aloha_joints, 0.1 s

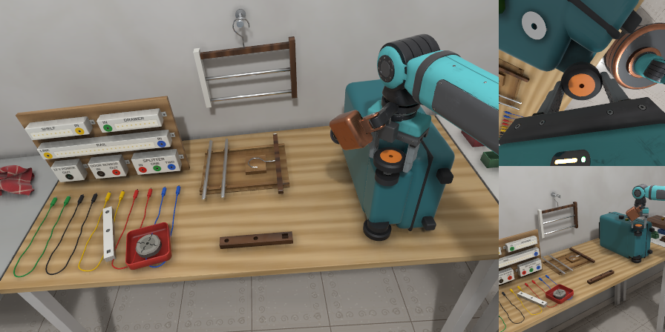R joints 6 -5 97 0 89 -118, 600 -59 1044, 0 0 -100, -93 -37 0, 69. Camera 160 393 1570, 72 -22 -66, -39 -91 -12
[0.107, -0.092, 1.684, -0.003, 1.547, -2.061, 0.62]

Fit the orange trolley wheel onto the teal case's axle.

[0.107, -0.092, 1.687, -0.003, 1.545, -2.060, 0.54]
